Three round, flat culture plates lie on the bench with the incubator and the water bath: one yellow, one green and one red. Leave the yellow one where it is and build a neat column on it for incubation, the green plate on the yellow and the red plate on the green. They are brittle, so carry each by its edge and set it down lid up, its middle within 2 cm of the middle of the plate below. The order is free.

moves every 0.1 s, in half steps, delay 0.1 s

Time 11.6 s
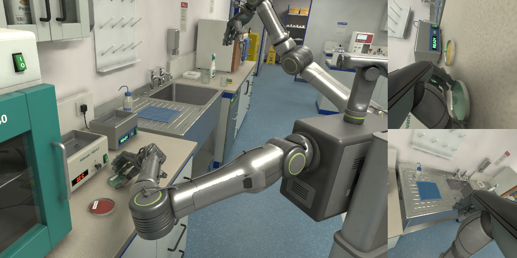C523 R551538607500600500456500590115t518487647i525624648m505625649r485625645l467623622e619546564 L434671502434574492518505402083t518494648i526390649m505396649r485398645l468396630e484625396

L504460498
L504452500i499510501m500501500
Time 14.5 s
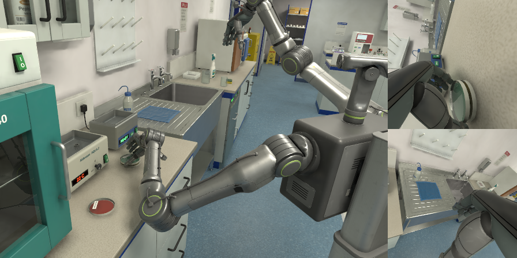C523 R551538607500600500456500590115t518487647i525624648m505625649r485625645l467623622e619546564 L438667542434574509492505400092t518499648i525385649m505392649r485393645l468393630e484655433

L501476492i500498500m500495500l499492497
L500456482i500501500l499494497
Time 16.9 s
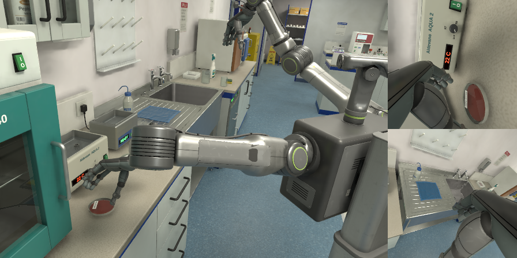C523 R551538607500600500456500590115t518487647i525624648m505625649r485625645l467623622e619546564 L429660461458574448581505442105t518506648i525383649m505383649r485382645l467382625e484578398

hold
hold
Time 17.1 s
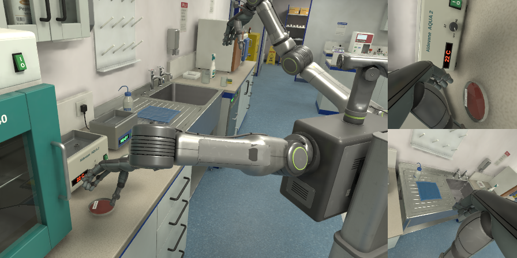C523 R551538607500600500456500590115t518487647i525624648m505625649r485625645l467623622e619546564 L429660460458574447582505443105t518506648i525383649m505383649r485382645l467382625e484578398

L503512494
L503528494
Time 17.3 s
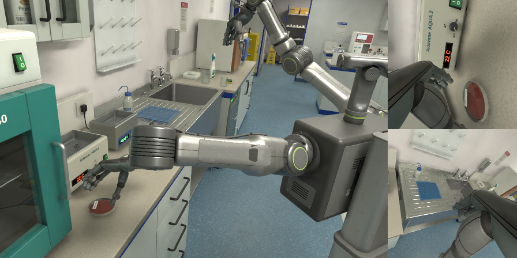C523 R551538607500600500456500590115t518487647i525624648m505625649r485625645l467623622e619546564 L429660460459574447582505443105t518506648i525383649m505383649r485382645l467382625e484579398

L503540494
L502544496
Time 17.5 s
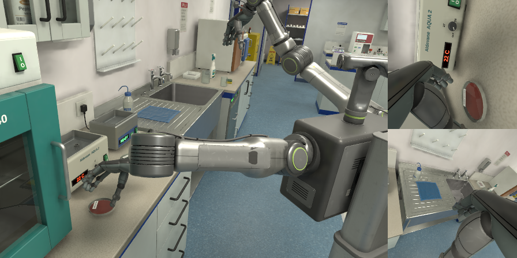C523 R551538607500600500456500590115t518487647i525624648m505625649r485625645l467623622e619546564 L429662460459574447582505443105t518506648i525383649m505383649r485382645l467382625e483585395

L504538498
L504530500
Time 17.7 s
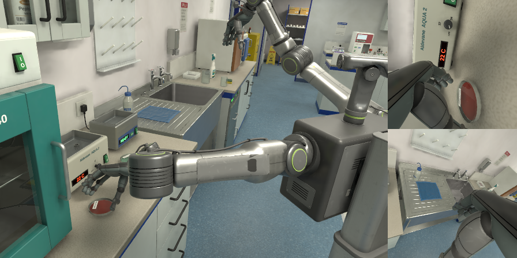C523 R551538606500600500456500590115t518487647i525624648m505625649r485625645l467623622e619546564 L429666459459574447582505443105t518506648i525383649m505383649r485382645l467382625e484596392

L504518500
hold
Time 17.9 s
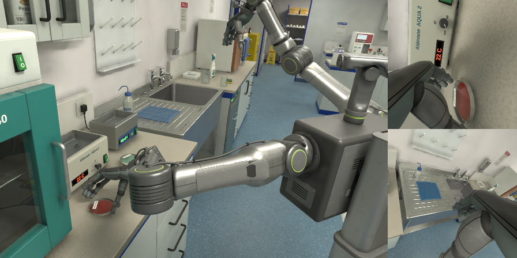C523 R551538607500600500456500590115t518487647i525624648m505625649r485625645l467623622e619546564 L429669459459574447582505443105t518506648i525383649m505383649r485382645l467382625e484604391

L504502498
hold
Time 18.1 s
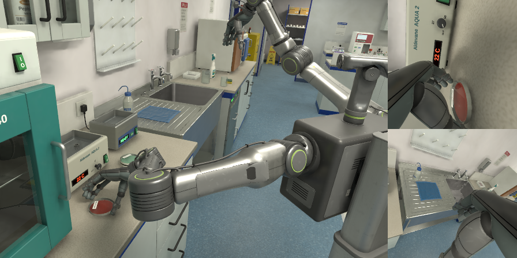C523 R551538607500600500456500590115t518487647i525624648m505625649r485625645l467623622e619546564 L429670460459574447582505443105t518506648i525383649m505383649r485382645l467382625e484607390

Lt500496500i500503500m500503500r500503500l500501501
Lt500492500i500506500m500507500r500507500l500504502
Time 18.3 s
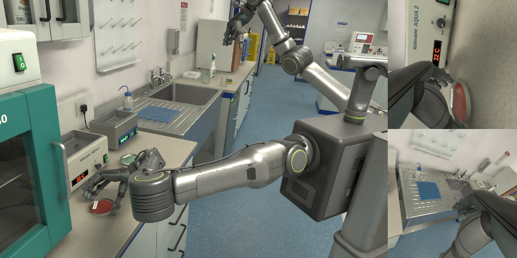C523 R551538607500600500456500590115t518487647i525624648m505625649r485625645l467623622e619546564 L429671460459574447582505443105t518506648i525383649m505383649r485382645l467382625e484607390

Lt499490500i500509500m500510500r500510500l500507503
Lt499489500i500510500m500511500r500511500l500508503
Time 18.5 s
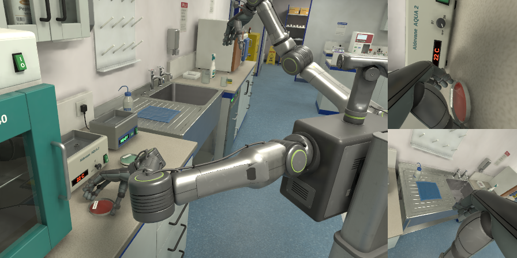C523 R551538607500600500456500590115t518487647i525624648m505625649r485625645l467623622e619546564 L429671460459574447582505443098t519502648i525386649m505386649r485386645l467384626e484607390

Lt500495500i500504500m500505500r500505500l500509503
Lt500501500i500499500m500505500r500505500
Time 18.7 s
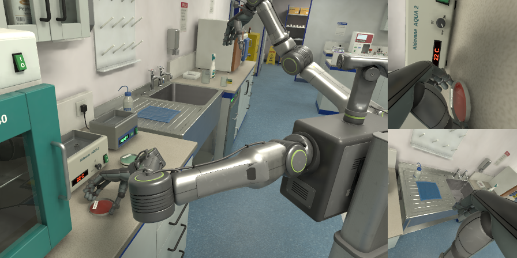C523 R551538607500600500456500590115t518487647i525624648m505625649r485625645l467623622e619546564 L429671460459574447582505443086t518497648i525391649m505393649r485393645l467389628e484607390

Lt500496500i500502500m500499500
Lt500491501i500505501m500500499
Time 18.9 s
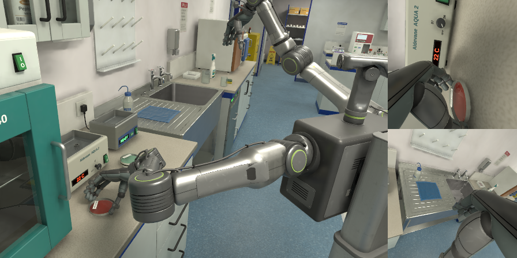C523 R551538607500600500456500590115t518487647i525624648m505625649r485625645l467623622e619546564 L429671460459574447582505443085t518497648i525391649m505396649r485395645l467394630e484607390

Lt500487501i500507501m500501500
hold
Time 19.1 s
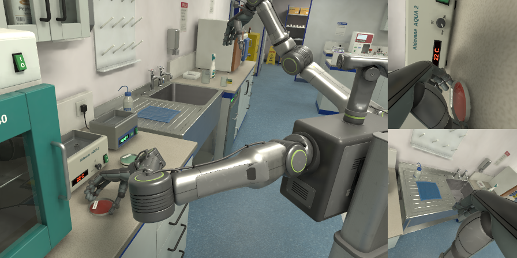C523 R551538607500600500456500590115t518487647i525624648m505625649r485625645l467623622e619546564 L429671460459574447582505443084t518495648i525391649m505395649r485397645l467395630e484607390

L502490498t501491500i499509500r500501500
L502480498i499510500
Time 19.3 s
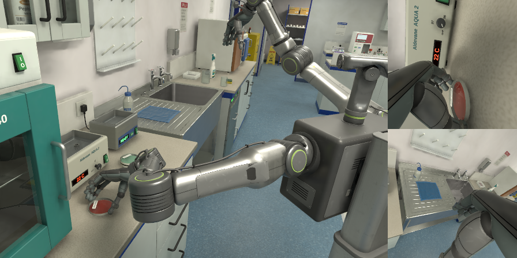C523 R551538607500600500456500590115t518487647i525624648m505625649r485625645l467623622e619546564 L429671460459574447582505443082t518493649i525390649m505397649r485397645l467395630e484607390

L502466498
L502454498
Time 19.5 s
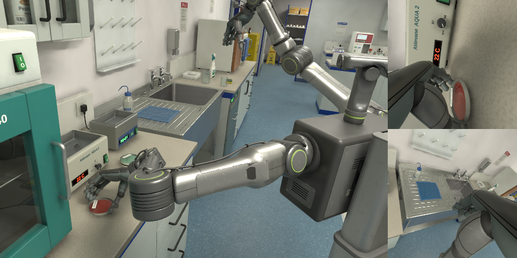C523 R551538607500600500456500590115t518487647i525624648m505625649r485625645l467623622e619546564 L429670460459574447582505443082t518494648i525390649m505397649r485398645l467395630e484605390

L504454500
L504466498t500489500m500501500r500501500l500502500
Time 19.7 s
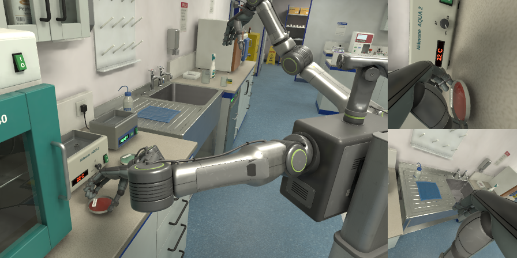C523 R551538607500600500456500590115t518487647i525624648m505625649r485625645l467623622e619546564 L429667460458574447582505443082t518494648i525391649m505397649r485398645l467395630e484599392

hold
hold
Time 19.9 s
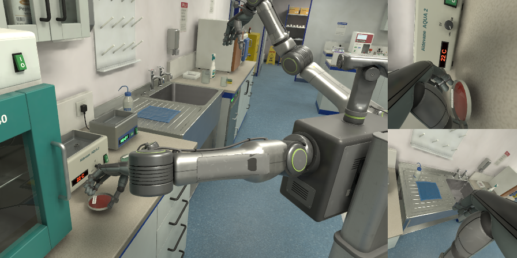C523 R551538607500600500456500590115t518487647i525624648m505625649r485625645l467623622e619546564 L429664460458574447582505443081t518494648i525391649m505397649r485398645l467396630e483591393

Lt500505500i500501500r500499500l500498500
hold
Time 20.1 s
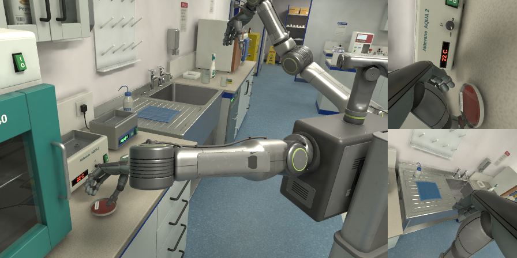C523 R551538607500600500456500590115t518487647i525624648m505625649r485625645l467623622e619546564 L429663460459574447582505443067t518484648i525399649m505398649r485399645l467397630e483589394

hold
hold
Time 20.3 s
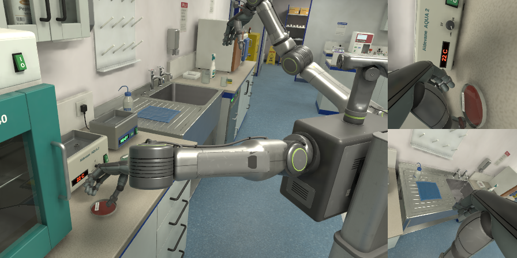C523 R551538607500600500456500590115t518487647i525624648m505625649r485625645l467623622e619546564 L429663460459574447582505443072t518488648i525399649m505398649r485398645l467395630e483589394

Li500499500m500499500r500499500
Lt500504500i500495500m500496500r500495500l500497499
Lt500508500i500492500m500492500r500492500l500494498
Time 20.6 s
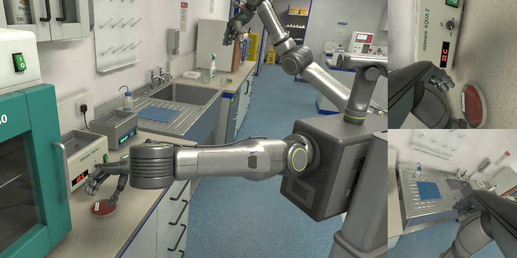C523 R551538607500600500456500590115t518487647i525624648m505625649r485625645l467623622e619546564 L429663460459574447582505443074t518490648i525399649m505398649r485398645l467395630e483589394

Lt500510500i500490500m500490500r500490500l500491497
Lt500511500i500490500m500489500r500490500l500491496
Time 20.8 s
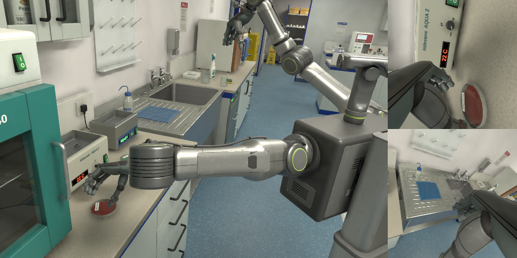C523 R551538607500600500456500590115t518487647i525624648m505625649r485625645l467623622e619546564 L429663460459574447582505443082t518494648i525394649m505394649r485393645l467392629e483589394

Lt500508500i500492500m500492500r500492500l500493497
hold
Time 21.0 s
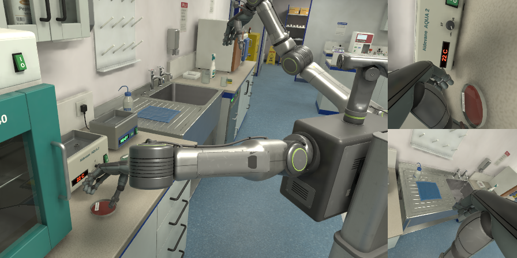C523 R551538607500600500456500590115t518487647i525624648m505625649r485625645l467623622e619546564 L429663460459574447582505443096t518501648i525387650m505387649r485387645l467386627e483589394

hold
hold
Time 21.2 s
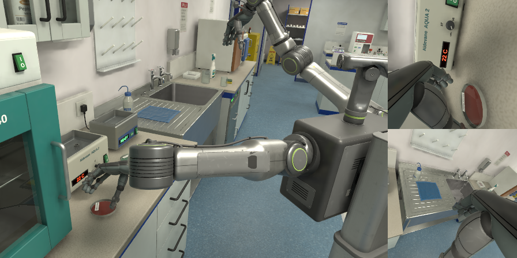C523 R551538607500600500456500590115t518487647i525624648m505625649r485625645l467623622e619546564 L429663460459574447582505443104t518505648i525383649m505383649r485383645l468384626e483589394

L507504493
L513514491
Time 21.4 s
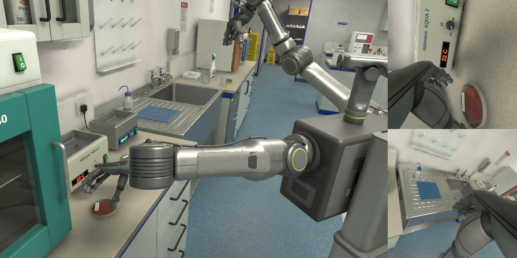C523 R551538607500600500456500590115t518487647i525624648m505625649r485625645l467623622e619546564 L429663460459574447582505443105t518506648i525383649m505383649r485382645l467382625e483589394

L517524488
L515530491
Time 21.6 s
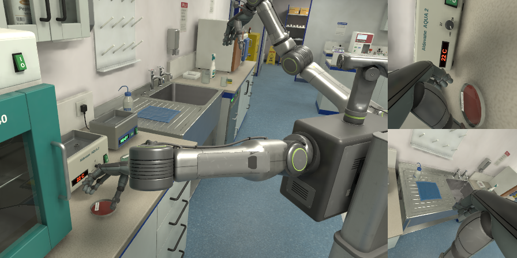C523 R551538607500600500456500590115t518487647i525624648m505625649r485625645l467623622e619546564 L429664459459574447582505443105t518506648i525383649m505383649r485382645l467382625e483590393

L511530493
L508524495
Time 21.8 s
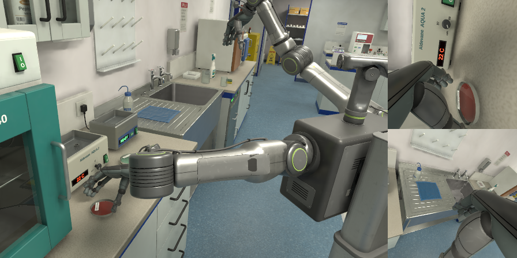C523 R551538607500600500456500590115t518487647i525624648m505625649r485625645l467623622e619546564 L431667459459574447582505443105t518506648i525383649m505383649r485382645l467382625e484595392

L506516497
hold
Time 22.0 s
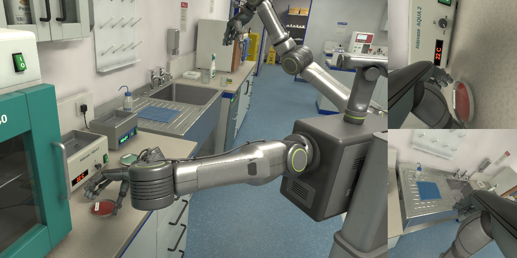C523 R551538607500600500456500590115t518487647i525624648m505625649r485625645l467623622e619546564 L431669458459574447582505443105t518506648i525383649m505383649r485382645l467382625e484601390

hold
L502498498t500501500i500499500
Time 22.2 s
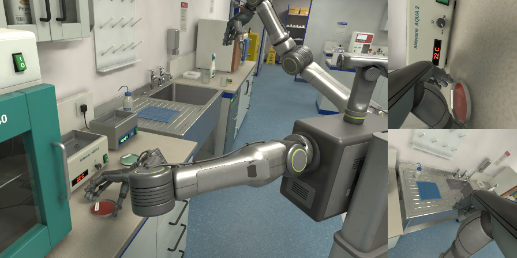C523 R551538607500600500456500590115t518487647i525624648m505625649r485625645l467623622e619546564 L431671458459574447582505443105t518506648i525383649m505383649r485382645l467382625e484603390

Lt500498500i500503500m500503500r500503500l500503501
Lt500494500i500506500m500507500r500507500l500506503
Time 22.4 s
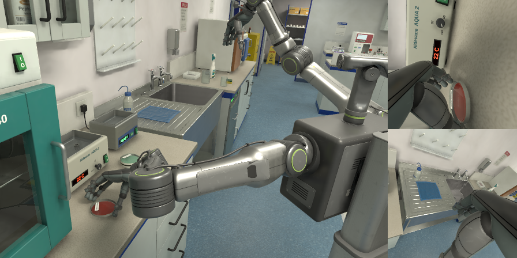C523 R551538607500600500456500590115t518487647i525624648m505625649r485625645l467623622e619546564 L431671459459574447582505443106t518506648i525382649m505383649r485382645l467382625e484604390

Lt500491500i500509500m500510500r500510500l500508503
Lt500490500i500510500m500511500r500511500
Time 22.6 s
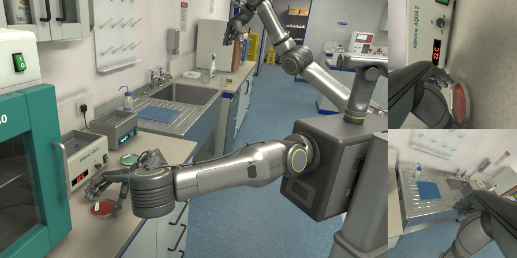C523 R551538607500600500456500590115t518487647i525624648m505625649r485625645l467623622e619546564 L431671458459574447582505443096t518502649i525387650m505388649r485387645l467386627e484604390

Lt500491500i500509500m500505500r500505500l500506502
Lt500503500i500498500m500505500r500505500l500505502
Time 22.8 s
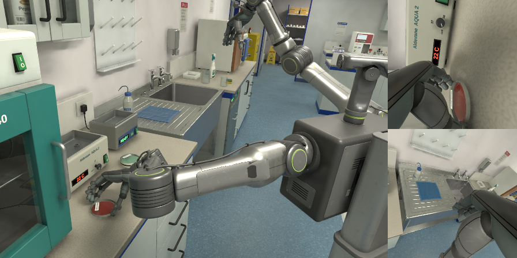C523 R551538607500600500456500590115t518487647i525624648m505625649r485625645l467623622e619546564 L431671458459574447582505443085t518497648i525392649m505394649r485394645l468391629e484604390

Lt500499500i500499500m500499500
Lt500494500i500502500m500500499
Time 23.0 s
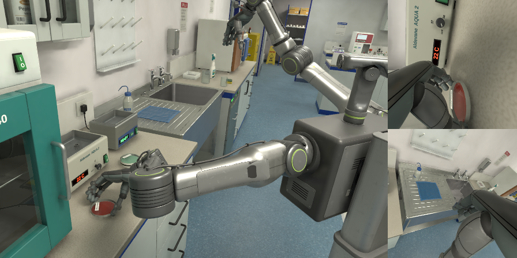C523 R551538607500600500456500590115t518487647i525624648m505625649r485625645l467623622e619546564 L431671458459574447582505443086t518498648i525391650m505396649r485396645l467394630e484604390

Lt501489500i500506500m500501499
Lm500502500
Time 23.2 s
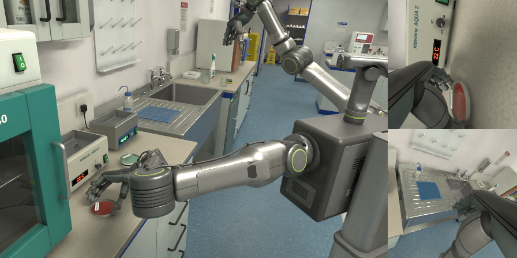C523 R551538607500600500456500590115t518487647i525624648m505625649r485625645l467623622e619546564 L431671458459574447582505443084t518495648i525391649m505395649r485397645l468395630e484604390

L504494498t500491500i500508500m500503500r500502500l500502500
L504488498i500510500m500503500r500503500
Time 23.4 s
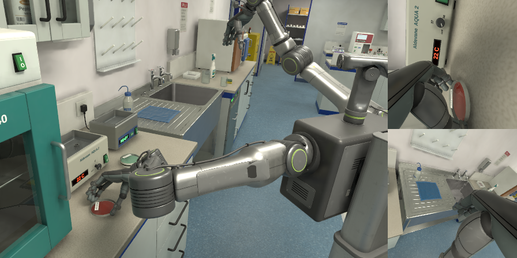C523 R551538607500600500456500590115t518487647i525624648m505625649r485625645l467623622e619546564 L431671458459574447582505443082t518494648i525391649m505397649r485397645l468396630e484604390

L504480498t500491500m500503500l500502499
L502470498r500502500l499501499
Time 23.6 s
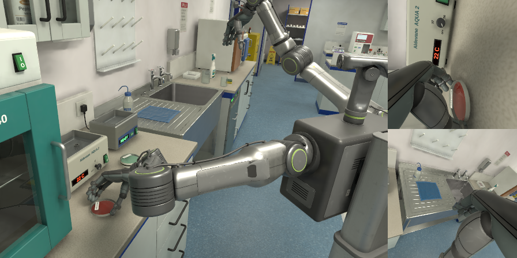C523 R551538607500600500456500590115t518487647i525624648m505625649r485625645l467623622e619546564 L431670458459574447582505443081t518494648i525392649m505399649r485400645l468398630e484603390

L502462498
L502458498
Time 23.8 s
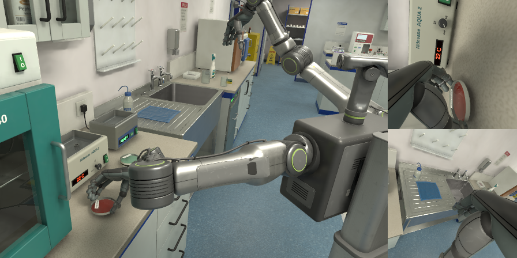C523 R551538607500600500456500590115t518487647i525624648m505625649r485625645l467623622e619546564 L431668458459574447582505443081t518495648i525392649m505399649r485400645l467399630e484599391

L504464498
hold
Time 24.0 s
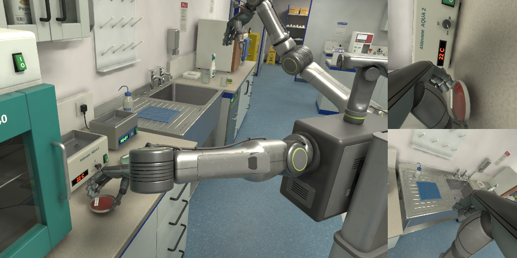C523 R551538607500600500456500590115t518487647i525624648m505625649r485625645l467623622e619546564 L431665458458574447582505443081t518495648i525392649m505399649r485401645l467398630e484590393

L504486498
Lt501489500
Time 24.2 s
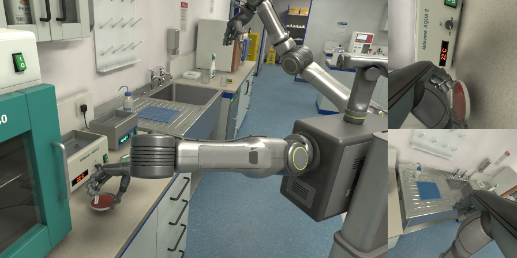C523 R551538607500600500456500590115t518487647i525624648m505625649r485625645l467623622e619546564 L431664459458574447582505443081t518495648i525392649m505399649r485401645l467398630e484583395

hold
hold
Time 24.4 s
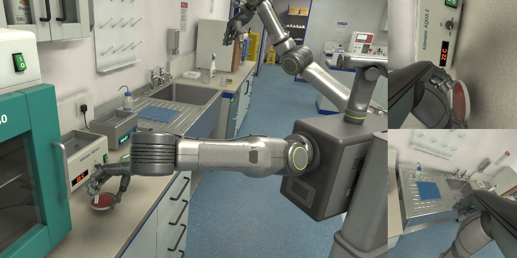C523 R551538607500600500456500590115t518487647i525624648m505625649r485625645l467623622e619546564 L431663459459574447582505443081t518494648i525392649m505399649r485401645l467398630e484582396

hold
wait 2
L506494495
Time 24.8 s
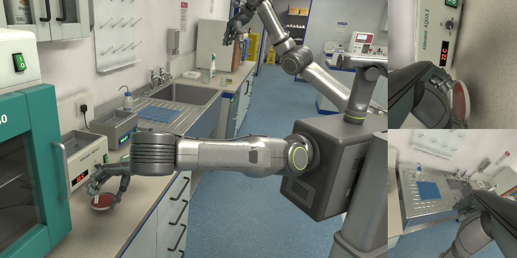C523 R551538607500600500456500590115t518487647i525624648m505625649r485625645l467623622e619546564 L431663459459574447582505443081t518494648i525392649m505399649r485401645l467398630e484582396

hold
hold
